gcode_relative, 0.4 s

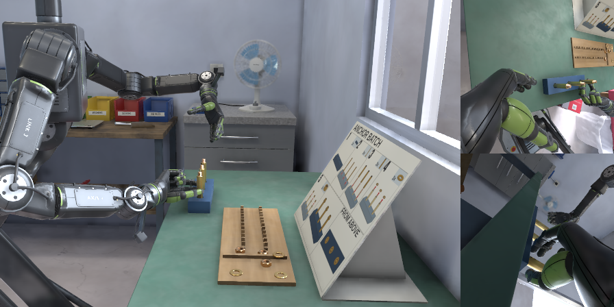R 390 -131 60, 99 10 -1, -10 99 3, 28, tips 15 25 125, 24 69 126, 7 69 125, -10 41 64, -22 40 58. L 467 183 189, -65 -67 -36, -68 31 66, 96, tips 15 12 123, 21 -106 124, 4 -106 125, -13 -107 122, -28 -104 102. Base. Camera 186 -1312 441, 24 94 -23, 97 -24 2

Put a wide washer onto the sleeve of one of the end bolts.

T1 G91 G1 X-23.2 Y-1.8 Z7.6 A0.0 B0.0 C0.0 S28.4
T1 M100 (ring) 0.0 -1.0 0.8
T1 M100 (little) 0.3 -1.0 1.7
